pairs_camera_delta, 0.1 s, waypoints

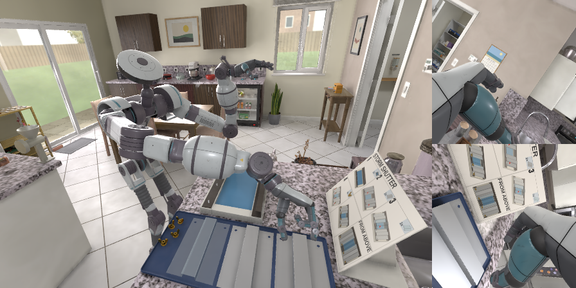R 267 289 676, 2 98 -22, 99 -5 -11, 46, tips 22 10 153, 22 100 155, 9 54 92. L 253 -406 1187, 57 54 -62, -80 54 -27, 119, tips 21 14 152, 30 -130 154, 6 -130 154. Base. Camera 731, -5 -90 -44

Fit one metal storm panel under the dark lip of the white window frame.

R: position x=+4 y=+25 z=+10 rotation rx=+2.4 ry=+3.3 rz=+1.8 grip=+1 thumb thumb_x=+0 thumb_y=+1 thumb_z=+0 index index_x=+0 index_y=+4 index_z=+0 middle middle_x=-1 middle_y=+0 middle_z=+1 | L: position x=+1 y=-1 z=+0 rotation rx=+0.0 ry=-0.1 rz=+0.0 | base forward=+0 left=+1 turn_left=+0.0
